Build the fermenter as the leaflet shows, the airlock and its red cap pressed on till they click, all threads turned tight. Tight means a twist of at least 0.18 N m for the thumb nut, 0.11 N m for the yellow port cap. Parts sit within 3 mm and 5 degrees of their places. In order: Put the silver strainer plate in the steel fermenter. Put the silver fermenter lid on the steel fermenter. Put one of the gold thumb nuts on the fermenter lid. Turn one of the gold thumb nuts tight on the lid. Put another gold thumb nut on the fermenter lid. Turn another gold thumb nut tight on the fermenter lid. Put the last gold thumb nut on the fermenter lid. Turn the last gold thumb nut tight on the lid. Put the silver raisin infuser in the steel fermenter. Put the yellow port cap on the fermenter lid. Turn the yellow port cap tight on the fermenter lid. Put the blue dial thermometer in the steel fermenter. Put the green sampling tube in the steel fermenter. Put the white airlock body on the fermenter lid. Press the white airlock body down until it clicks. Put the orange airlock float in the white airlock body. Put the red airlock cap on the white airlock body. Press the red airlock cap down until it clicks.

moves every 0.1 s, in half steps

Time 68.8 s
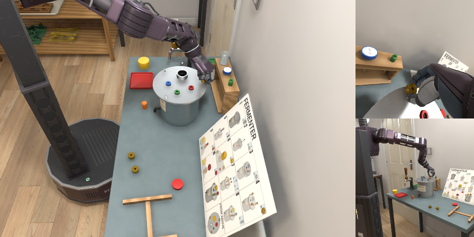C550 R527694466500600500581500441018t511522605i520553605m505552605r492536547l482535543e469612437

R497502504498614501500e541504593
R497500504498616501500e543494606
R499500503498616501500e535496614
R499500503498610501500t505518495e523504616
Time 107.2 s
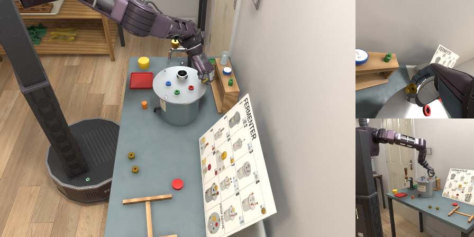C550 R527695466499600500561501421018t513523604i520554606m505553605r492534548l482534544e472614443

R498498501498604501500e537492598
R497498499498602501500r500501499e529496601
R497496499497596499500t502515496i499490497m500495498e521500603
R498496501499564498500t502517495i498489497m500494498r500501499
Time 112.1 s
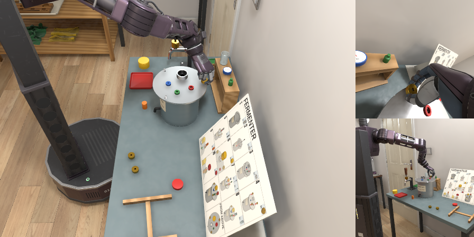C550 R527695466500600501559501419018t512521604i521551606m505553605r492533550l482533545e472614444

R494498501498600501500e539486599
R496496502498582501500r500501499l500501499e525492583
R496498502500562500500e517500567
R496498502500550500500
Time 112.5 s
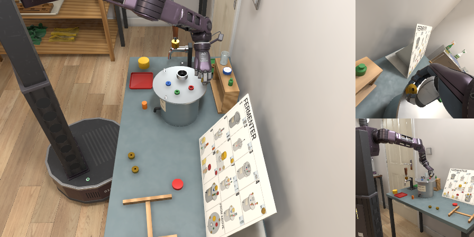C550 R527695466499600500505500400018t512521604i521551606m505553605r492534548l482534543e478612460

R496498502500544500500e505506551
R496498502500528500500r499501499l500501499
hold
R496496502500502500500
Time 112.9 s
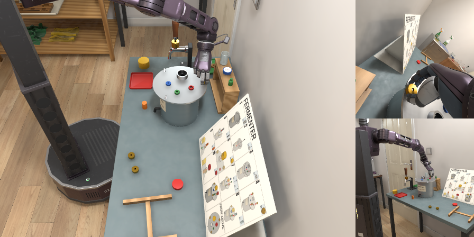C550 R527695466499600500484500401018t512521604i521551606m505553605r492535548l482535543e479613467

hold
hold
R497498504500494500500t502509498i498494498m500495498
R497498504502484499500t500499500i500499500m500499500
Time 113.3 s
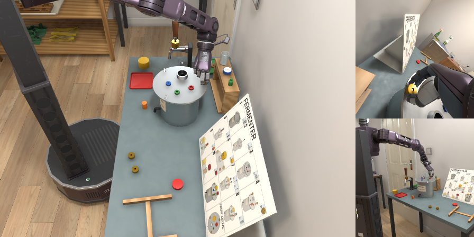C550 R527695466499600500484500401018t513521604i521551606m505553605r491535547l482535543e479613467

R499498503502450499500t500498500i500502500m500502500
R498498501500416500500t500496500i500504500m500504500
R498498501500394500500t499492500i500511499m500509499r500500501l500500501
R496500502500390500500i500512499m500509499l501497503e482474413
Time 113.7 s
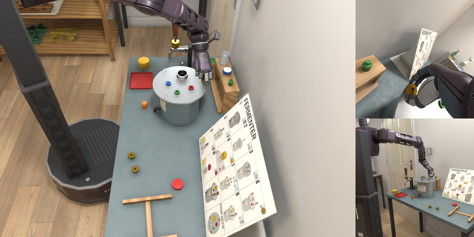C550 R527694466500600499532499405027t513517604i521556606m506558605r491535548l482535543e478607457

R496500502503390501500t500498500i499508499m500506500r500499505l500499504e471488405
R498500501502392499500t500502500i499502500m500501500r500499504l501498504e467498409
R498498501502390499500l500500504
R498498501500390500500i499498500r500500502l501499503e460500422
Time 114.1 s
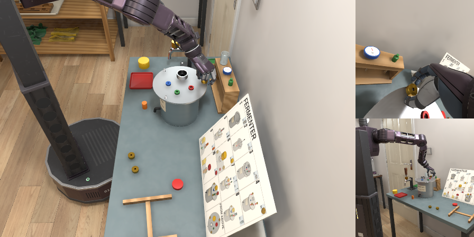C550 R527695466500600500582500443036t512515604i520564605m506563605r491534552l482533547e473605440

R498498501500390500500l500500502
R497498499502394499500r500500502e467500447
R497498499502408499500l500500501e475500463
R499498498502426499500r500500502
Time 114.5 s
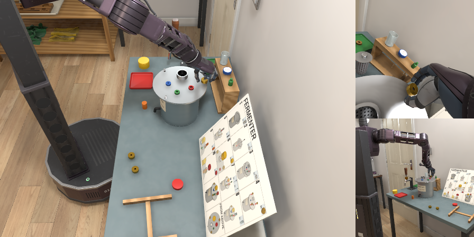C550 R527695466499600500598501520034t512516605i520563605m506563605r491534554l482533549e467605430

R498500501500436500500
R501498502502450499500
R503496501501474497500
hold
